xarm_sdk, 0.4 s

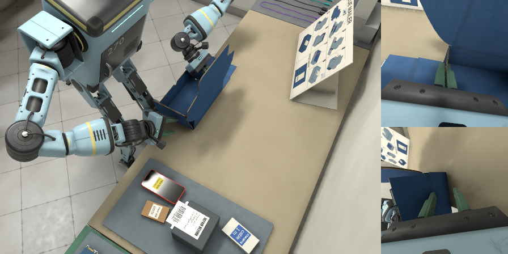R 430 -150 61, 24 76 -61, 9 -64 -76, 42. L 434 146 48, 81 0 -59, 0 -100 0, 2. Base. Camera 865 -653 1072, -31 44 -84, 83 55 -2
right.set_servo_cartesian([429.6, -150.0, 61.3, -128.5, -13.0, -7.7])
right.set_gripper_position(326)
left.set_servo_cartesian([434.1, 146.1, 47.6, 179.9, -54.1, 0.0])
left.set_gripper_position(16)
base.move(0.0, 0.0, 0.0)

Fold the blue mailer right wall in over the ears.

right.set_servo_cartesian([430.9, -138.4, 68.0, -128.7, -13.6, -6.1])
right.set_gripper_position(357)
left.set_servo_cartesian([435.4, 147.4, 38.0, 180.6, -53.2, -0.6])
left.set_gripper_position(0)
base.move(-0.1, 0.0, 0.0)
